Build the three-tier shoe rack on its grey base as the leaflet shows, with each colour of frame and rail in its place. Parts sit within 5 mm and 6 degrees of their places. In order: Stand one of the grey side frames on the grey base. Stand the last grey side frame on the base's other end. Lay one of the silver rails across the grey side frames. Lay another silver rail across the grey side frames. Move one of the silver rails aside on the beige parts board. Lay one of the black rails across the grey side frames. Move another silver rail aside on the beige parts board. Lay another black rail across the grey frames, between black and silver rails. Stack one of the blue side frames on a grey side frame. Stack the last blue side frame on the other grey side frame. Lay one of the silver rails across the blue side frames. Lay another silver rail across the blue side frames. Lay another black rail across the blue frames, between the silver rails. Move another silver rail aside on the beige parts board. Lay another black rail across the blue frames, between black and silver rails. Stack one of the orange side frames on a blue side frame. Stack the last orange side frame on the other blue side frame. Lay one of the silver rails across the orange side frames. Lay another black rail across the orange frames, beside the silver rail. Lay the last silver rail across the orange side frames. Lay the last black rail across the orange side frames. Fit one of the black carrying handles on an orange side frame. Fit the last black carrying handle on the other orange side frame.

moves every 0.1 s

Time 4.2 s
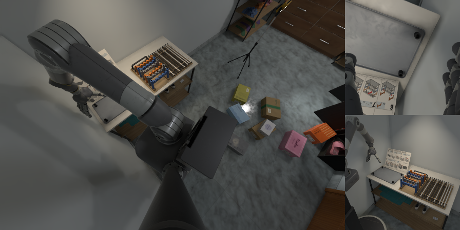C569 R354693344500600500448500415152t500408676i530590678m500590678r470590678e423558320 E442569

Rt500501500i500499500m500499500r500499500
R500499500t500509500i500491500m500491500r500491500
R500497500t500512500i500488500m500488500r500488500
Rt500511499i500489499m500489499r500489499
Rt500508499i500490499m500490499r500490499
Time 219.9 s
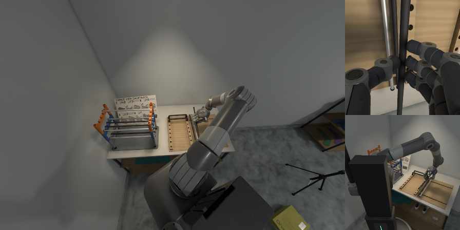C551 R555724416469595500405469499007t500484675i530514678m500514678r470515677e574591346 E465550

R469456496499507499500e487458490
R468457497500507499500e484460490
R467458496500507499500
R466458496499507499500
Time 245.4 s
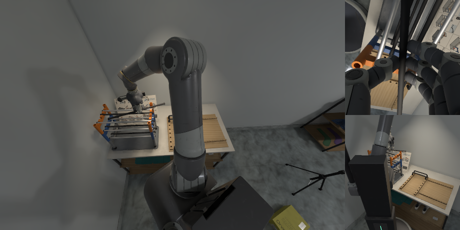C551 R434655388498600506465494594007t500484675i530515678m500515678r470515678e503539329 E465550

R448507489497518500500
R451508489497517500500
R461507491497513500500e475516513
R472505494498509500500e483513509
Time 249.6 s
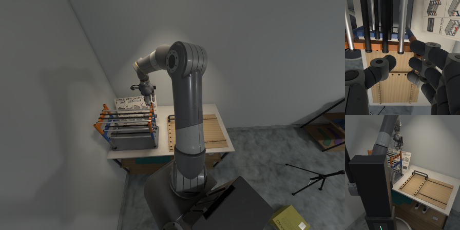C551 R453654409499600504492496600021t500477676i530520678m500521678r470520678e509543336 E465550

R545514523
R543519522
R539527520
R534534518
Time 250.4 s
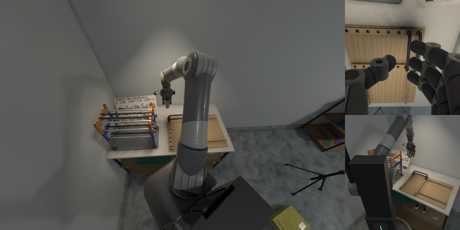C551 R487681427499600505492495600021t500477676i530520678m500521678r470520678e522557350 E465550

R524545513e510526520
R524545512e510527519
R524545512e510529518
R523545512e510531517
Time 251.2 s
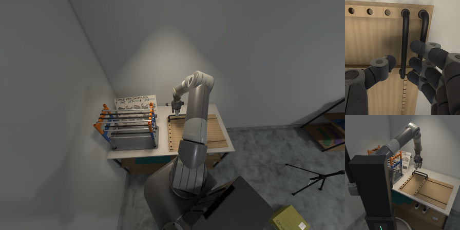C551 R507722438499600505491495599021t500477676i530520678m500521678r470520678e531585366 E465550

R516534508501500500500
R512524506
R506511503
R502503501
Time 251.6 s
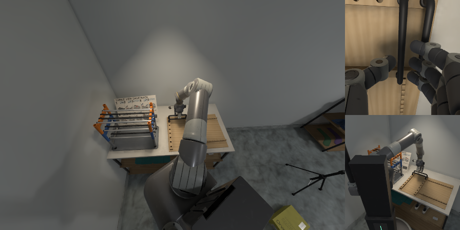C551 R513733440499600505491495599021t500477676i530520678m500521678r470520678e533595369 E465550

R500500500
hold
R499501500
R499507500
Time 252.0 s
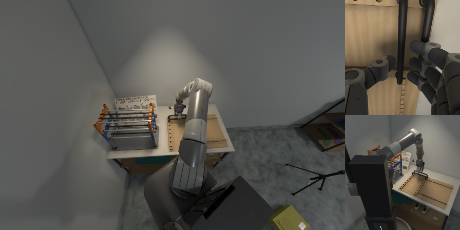C551 R513733441499600506491494599021t500477676i530520678m500521678r470520678e533595369 E465550

R499514500
R500518500
R500518500
R499517500
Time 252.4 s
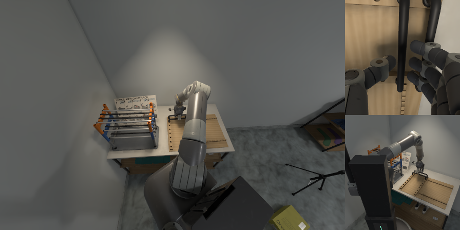C551 R513741441499600506491494599021t500477676i530520678m500521678r470520678e532601370 E465550

R499514500t500504500i500497500m500496500r500496500
R500509500t500505500i500496500m500495500
R500504500r500495500
R500502499t500505500i500496500m500495500r500495500
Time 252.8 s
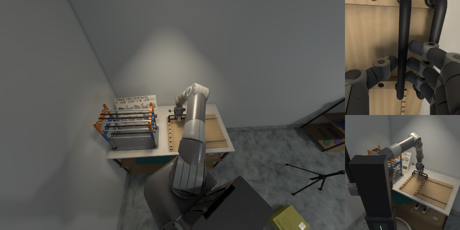C551 R512745441499600506491494599014t500480676i530518678m500517678r470517678e531604371 E465550

Rt500499500i500496500m500501500r500501500
Rt500503499i500499500m500499499r500499499
Rt500508496i500497498m500496498r500496498
R500499499t500514495i500495498m500493498r500493498
R500489500t500514494i500494497m500492497r500492497
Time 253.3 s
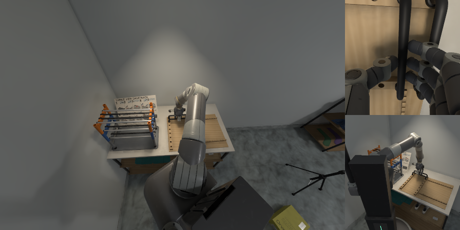C551 R512745440499600506491494599012t500482675i530516678m500516678r470516678e531604371 E465550

R500477500i500494498m500493498
R499466499500498500500t500513495
R497460496500496500500
R492454493500493500500i500493498r500493498e504464488
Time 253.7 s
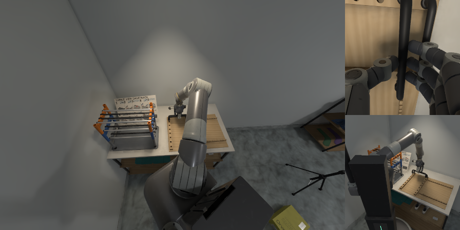C551 R512732440499600507488493599011t500482675i530517678m500516678r470516678e532593368 E465550

R486451488500489500500e505462485
R484451484499485500500
R482452482499483500500
R481452482499483500500
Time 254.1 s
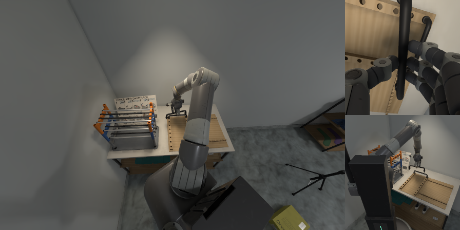C551 R505710433498600507468493594011t500482675i530516678m500516678r470516678e534575360 E465550

R479453482499482500500
R479454481499481500500
R479454480499481500500
R479454480499481500500e502474478
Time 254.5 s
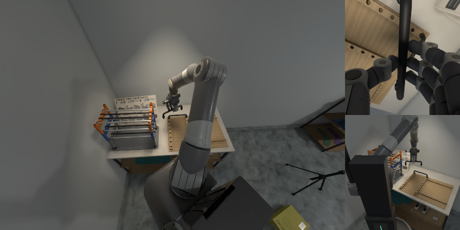C551 R496689425497600506443493582011t500482675i530516678m500516678r470516678e533560350 E465550

R478454480499481500500
R478455479499481500500
R477455479499481500500
R476456478499481500500
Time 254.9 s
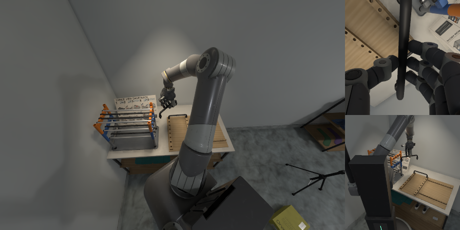C551 R487670416495600505422493562011t500482675i530516678m500516678r470516678e532549340 E465550

R476457477499482500500
R475458477499482500500
R472460475498481500500e496485480
R469466472499481500500e495487482
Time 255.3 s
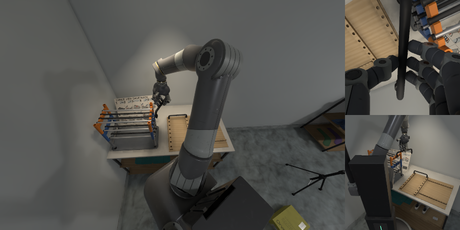C551 R476651405495600503408494538011t500482675i530516678m500516678r470516678e530540329 E465550

R466472469499482500500
R463480466499483500500
R461487464499484501500
R462493464499485501500
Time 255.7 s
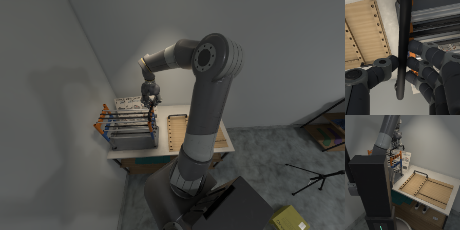C551 R460642390494600502401494512011t500482675i530516678m500516678r470516678e525535321 E465550

R464496466499486500500
R470499473499489500500e493500500
R478501481500493500500e496501502
R490501490500496500500e498500501
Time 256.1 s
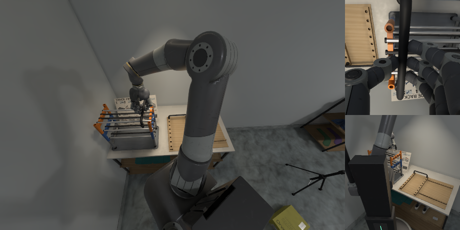C551 R447641378494600500400494496011t500482675i530516678m500516678r470516678e521534320 E465550

hold
R500500500499500501500
hold
R501500502
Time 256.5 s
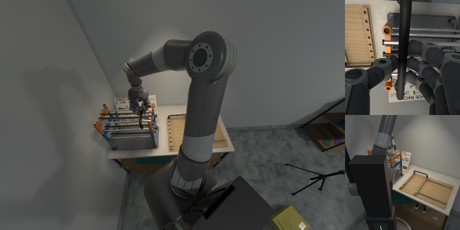C551 R446642377494600500400494494011t500482675i530516678m500516678r470516678e521534320 E465550

R505502512
R511504523500500501500
R515506533
R517507537500500502500
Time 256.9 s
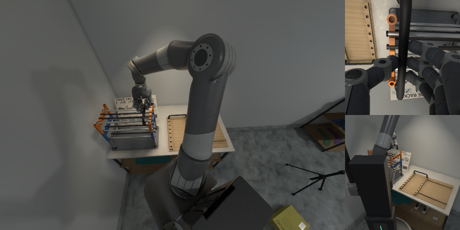C551 R450643386493600499400493494011t500482675i530516678m500516678r470516678e523537325 E465550

R512511526
R507514514
R502515505
R500515501
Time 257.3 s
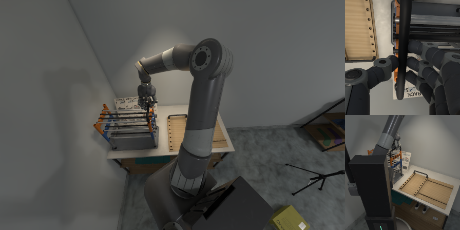C551 R454649394491600499401491494011t500482675i530516678m500516678r470516678e525541332 E465550

R500515500500500500500
R500514500
R500508500
hold
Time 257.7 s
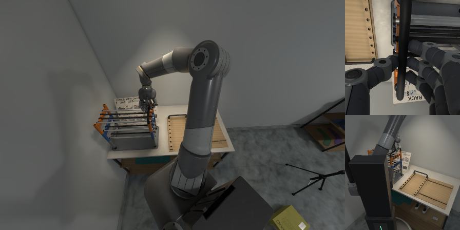C551 R454654394491600499401491494011t500482675i530516678m500516678r470516678e525543334 E465550

hold
R500501500
Rt500509497i500494498m500494498r500494498
Rt500503499i500498499m500498499r500498499
Rt500499500i500501500m500501500r500501500
Rt500498500i500502500m500502500r500502500
Rt500497500i500504500m500504500r500503500
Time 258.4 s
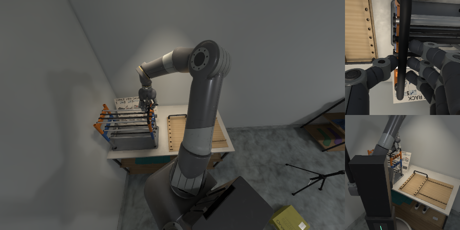C551 R454654394491600499401491494014t500480676i530518678m500518678r470518678e525543334 E465550

Rt500497500r500503500
hold
Rr500502500
R500498500t500499500m500501500
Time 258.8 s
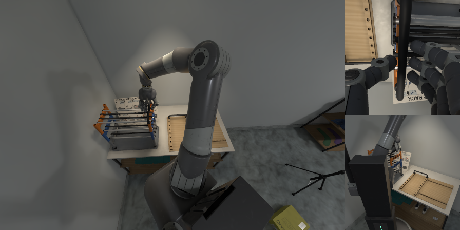C551 R454655394491600499401491494020t500478676i530521678m500521678r470521678e525543334 E465550

R500489500t500499500
R500478500t500499500
R502470501500501500500t500499500e502493489
R506468506500503500500m500499500
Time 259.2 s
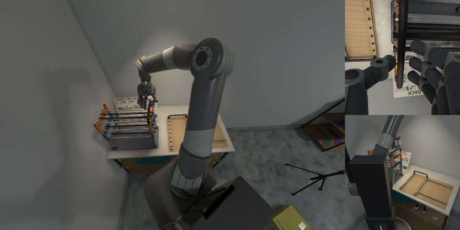C551 R455644395491600499401491495021t500477676i530521678m500521678r470521678e526540331 E465550

R519477518500507500500
R529490529499512500500
R534506534499515500500
R533520533500517500500
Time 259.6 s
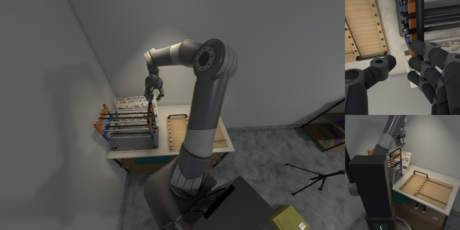C551 R467642407491600500401491514020t500477676i530521678m500520678r470521678e528541331 E465550

R529529529500517500500e510514517
R526533526501518500500e509516519
R526537526501518499500
R524539524501517500500
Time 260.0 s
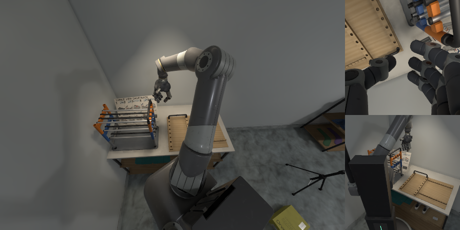C551 R479658419492600502409491540020t500477676i530521678m500520678r470521678e532548339 E465550

R522540523501517500500
R522541522501518500500
R521542521501518500500
R521542521501518500500
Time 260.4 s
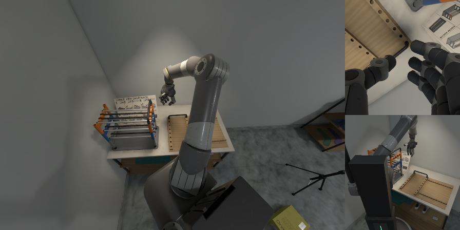C551 R488676429492600504423491563020t500477676i530521678m500520678r470521678e533557348 E465550

R520543520501517500500e504525519
R519543519501517500500e504526519
R519544519501518500500e501527518
R518544518501518500500e499528518
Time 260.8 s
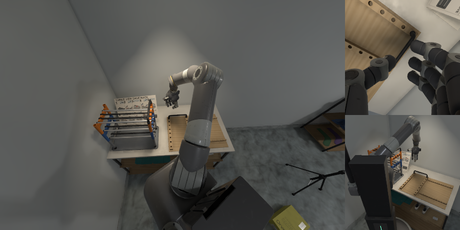C551 R497695438494600506443492582020t500477676i530521678m500520678r470521678e534569357 E465550

R517545518501518499500e498529517
R518544518502518499500
R517545518502518500500
R516545518501518500500
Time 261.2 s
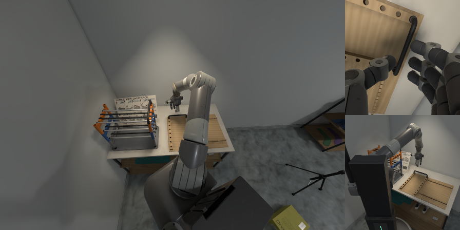C551 R505715446496600508467491594020t500477676i530521678m500520678r470521678e533584365 E465550

R516544517501517500500
R515541516501516500500
R512533512502513500500
R508524509502509500500
